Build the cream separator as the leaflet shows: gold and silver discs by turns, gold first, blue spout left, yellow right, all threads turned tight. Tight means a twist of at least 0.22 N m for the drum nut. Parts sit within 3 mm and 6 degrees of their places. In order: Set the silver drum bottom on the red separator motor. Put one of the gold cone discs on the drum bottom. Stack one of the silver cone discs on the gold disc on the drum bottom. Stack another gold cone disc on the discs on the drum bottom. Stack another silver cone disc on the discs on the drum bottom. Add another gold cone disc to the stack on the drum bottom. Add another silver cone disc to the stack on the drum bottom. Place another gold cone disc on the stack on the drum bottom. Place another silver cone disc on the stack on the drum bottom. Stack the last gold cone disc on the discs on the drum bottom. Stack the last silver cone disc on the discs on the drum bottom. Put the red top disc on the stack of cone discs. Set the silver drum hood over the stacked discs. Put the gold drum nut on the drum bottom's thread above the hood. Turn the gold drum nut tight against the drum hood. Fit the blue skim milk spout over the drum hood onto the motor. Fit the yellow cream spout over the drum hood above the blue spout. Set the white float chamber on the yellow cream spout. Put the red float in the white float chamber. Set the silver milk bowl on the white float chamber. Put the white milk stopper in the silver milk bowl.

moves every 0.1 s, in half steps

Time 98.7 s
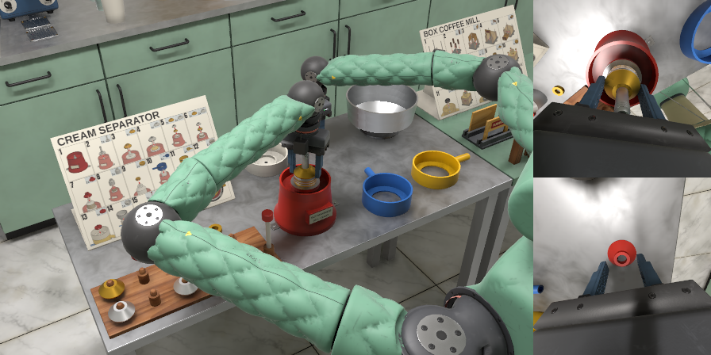C537 R531750636500600500449500586050e644675579 L519724551500600500592500461058e442682452

hold
hold
hold
hold
L503486497e505496509
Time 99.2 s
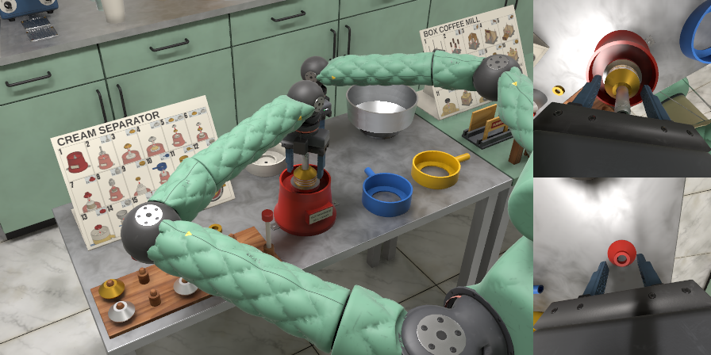C537 R531750636500600500449500586050e644675579 L519724551500600500592500461070e442682451

L499474496e504490504
L485460484
L469456468
L446462446
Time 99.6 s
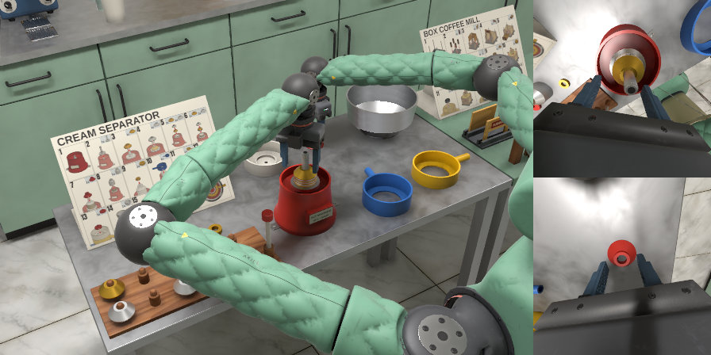C537 R531750636500600500449500586050e644675579 L514717546500600501592500461070e440679447

L427474431
L419484425
L418492423499500501500e468512408
L421498423
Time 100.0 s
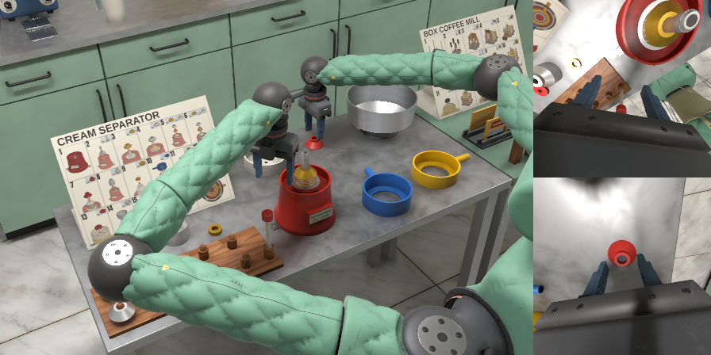C537 R531750636500600500449500586050e644675579 L496714530500600501592500461070e433681427

L419500422
L422504425
L418508423
L419510425e487524402
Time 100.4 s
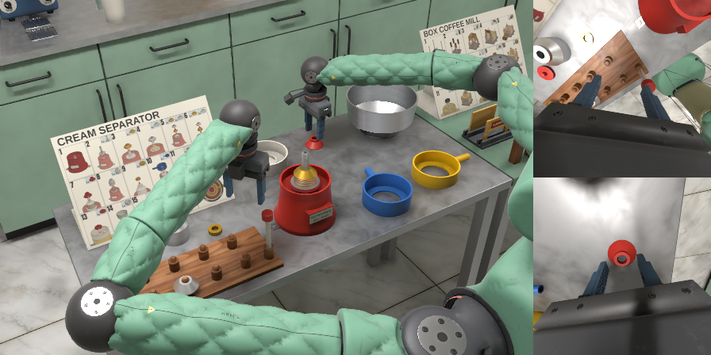C537 R531750636500600500449500586050e644675579 L479716514500600500592500461070e428685405

L418514423e493520402
L422518425
L423522426
L423532426
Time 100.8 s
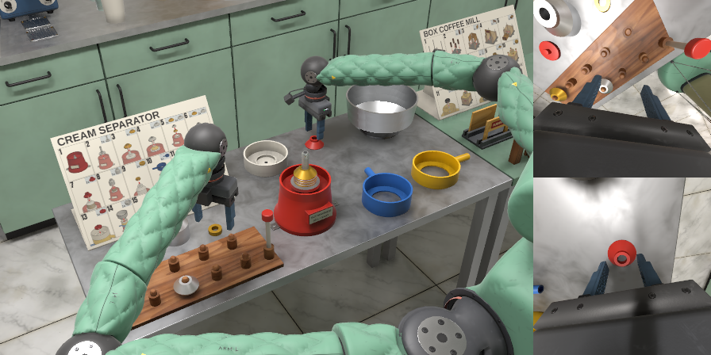C537 R531750636500600500449500586050e644675579 L461721498500600500592500461070e427690382

L426542429
L434556438
L442568444
L458576459
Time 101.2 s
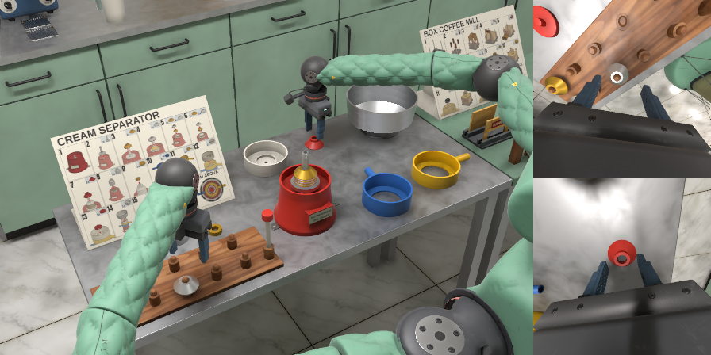C537 R531750636500600500449500586050e644675579 L448735486500600500592500461070e429696364

L476570473e506516473
L491550490e502506493
L499534496
L501514499
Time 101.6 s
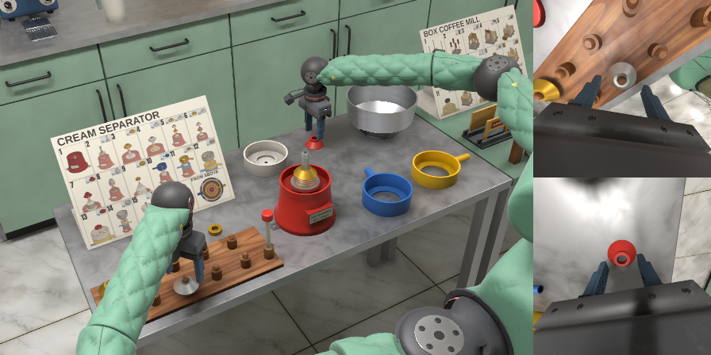C537 R531750636500600500449500586050e644675579 L445745483500600500592500461070e430699358

L501502499
hold
hold
L503504500
L503514500
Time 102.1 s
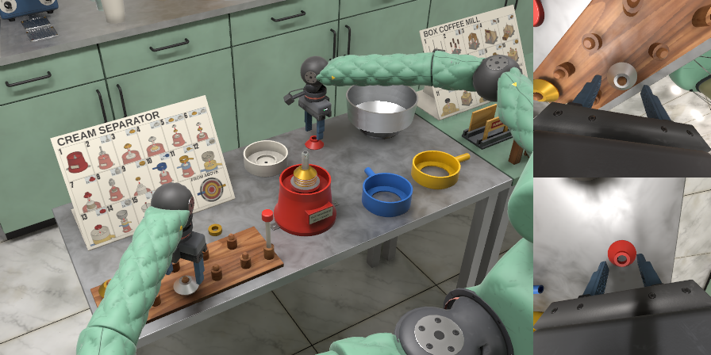C537 R531750636500600500449500586050e644675579 L445746483500600500592500461070e430699358

L503528500
L501536499
L501530499
L503518500
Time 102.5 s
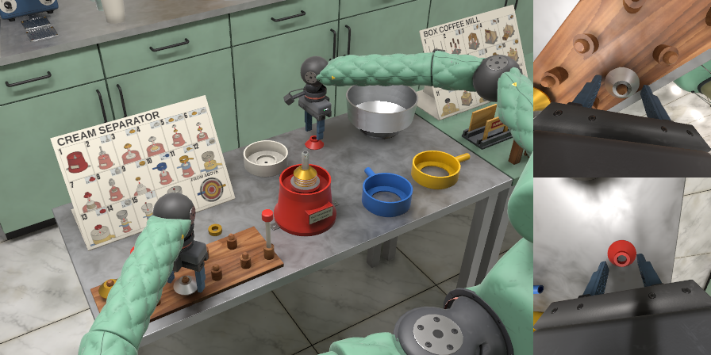C537 R531750636500600500449500586050e644675579 L445753484500600500592500461070e430700358

L503506500
hold
hold
L501496499500500500460
L501496499500500500460
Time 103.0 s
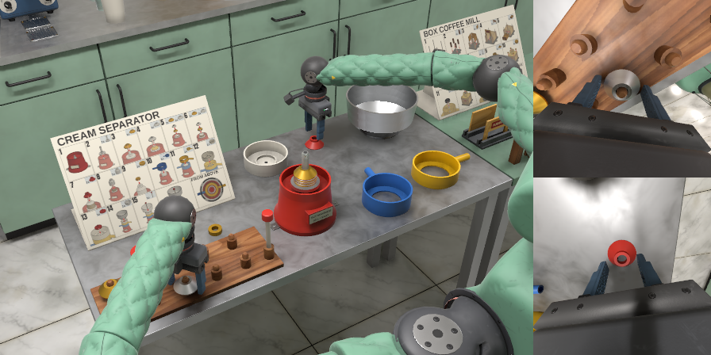C537 R531750636500600500449500586050e644675579 L445754484500600500592500461070e430700358

L503496500500500500460
L503496500501500501490
L503496500501500501490
L501496499500500500490
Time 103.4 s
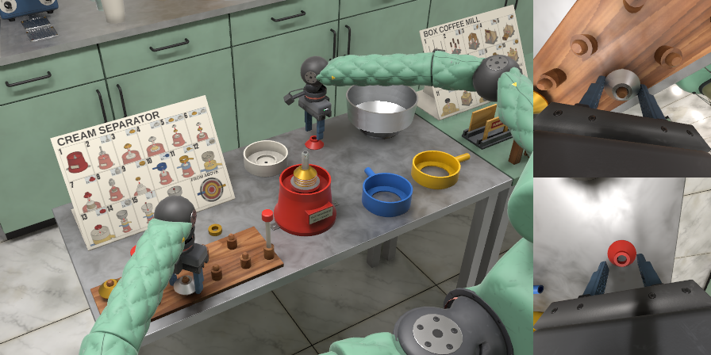C537 R531750636500600500449500586050e644675579 L445754484499600500592501461058e430701358

hold
hold
hold
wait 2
L504484499
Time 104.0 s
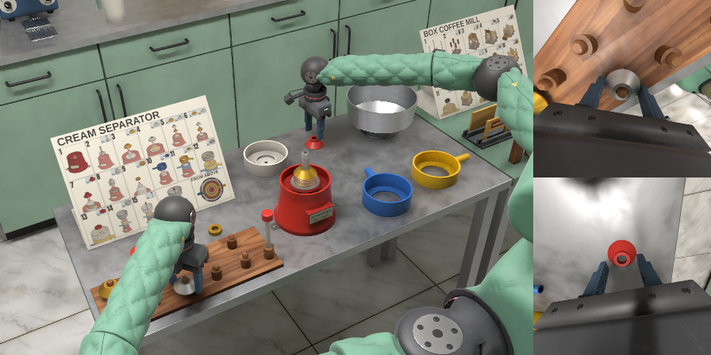C537 R531750636500600500449500586050e644675579 L445754484500600500592500461058e430701358

L504470499
L508446506
L518426514
L535416530
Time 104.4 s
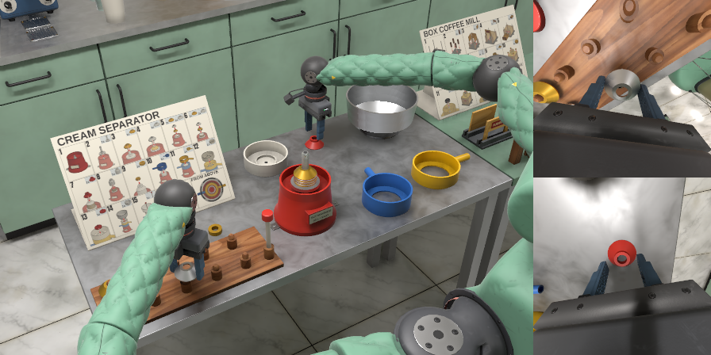C537 R531750636500600500449500586050e644675579 L447742486500600500592501461058e430699360

L553416544e486472571
L566422556
L572430562
L576440567
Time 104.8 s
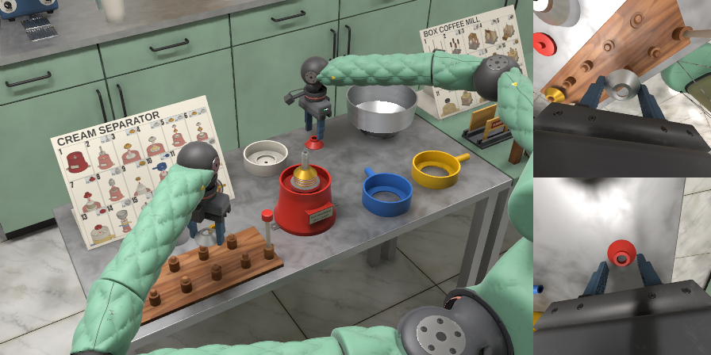C537 R531750636500600500449500586050e644675579 L461727498499600500592501461058e427693376

L578444567
L580450568e498472606
L581452570e504470609
L582454571e509468612
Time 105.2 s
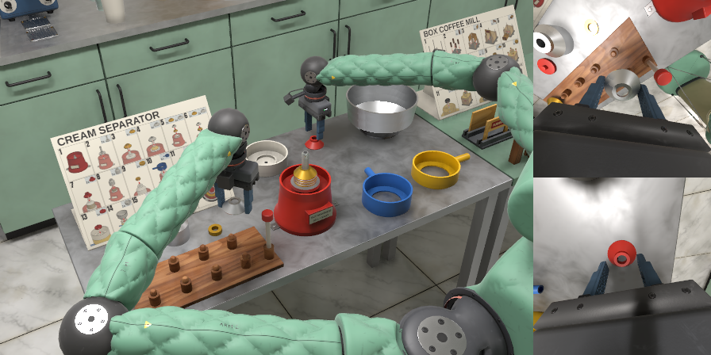C537 R531750636500600500449500586050e644675579 L477717513499600500592500461058e427686397

L584458573
L584458573
L584460573
L586462573e530474615
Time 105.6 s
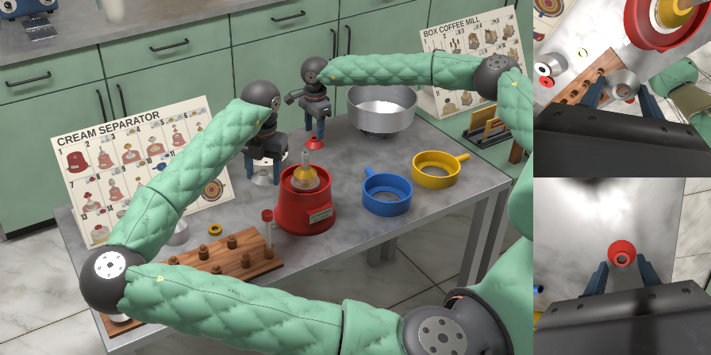C537 R531750636500600500449500586050e644675579 L494709529499600500592500461058e431680420

L586466573e535474611
L586470573e539478610
L584478573e542482604
L573494564
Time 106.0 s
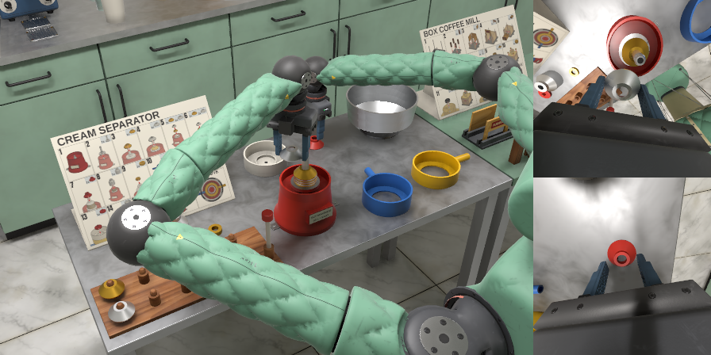C537 R531750636500600500449500586050e644675579 L512704544500600500592500461058e439673441

L562508552
L539516532
L519518515
L505512503
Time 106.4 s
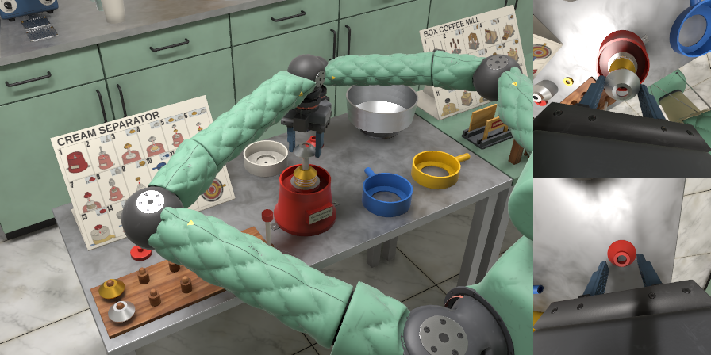C537 R531750636500600500449500586050e644675579 L519708551500600500592500461058e444674451

hold
hold
hold
L503508497
L503520497
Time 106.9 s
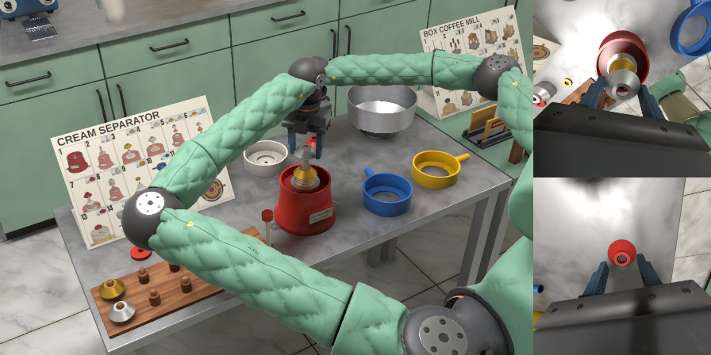C537 R532750636500600500449500586050e644675579 L519710550500600500592500461058e443674452

L501526499
L501528499
L501538499
L503548497
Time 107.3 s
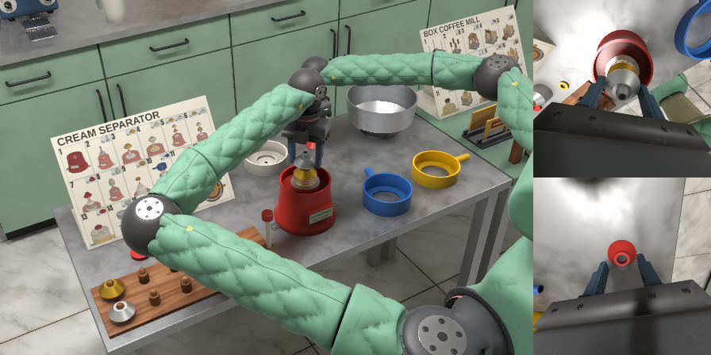C537 R531750636500600500449500586050e644675579 L519718550500600500592500461058e443678452

L503542500
L501526499e500516506
L501510499
hold
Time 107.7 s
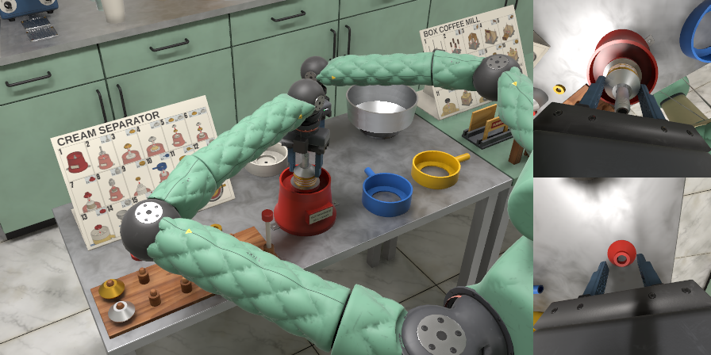C537 R531750636500600500449500586050e644675579 L519723550500600500592500461058e442681451

hold
hold
L503498500500500500512
hold
hold
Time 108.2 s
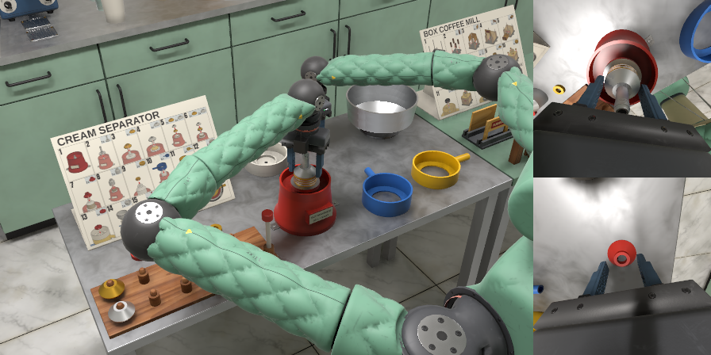C537 R531750636500600500449500586050e644675579 L519723551500600500592500461070e442681451

hold
hold
hold
L503486497
L501472499
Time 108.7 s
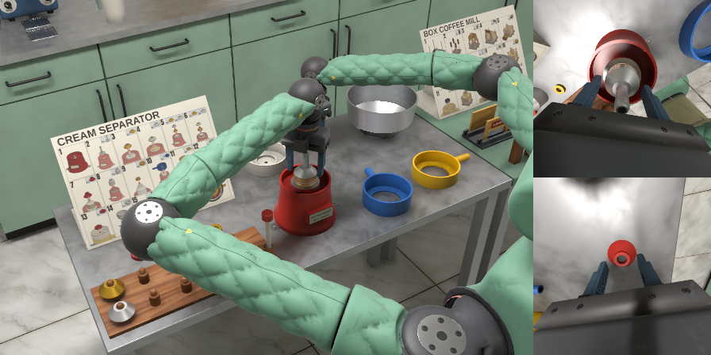C537 R531750636500600500449500586050e644675579 L519722550500600500592500461070e442680451

L500448497
L495430494
L478416485
L462414475
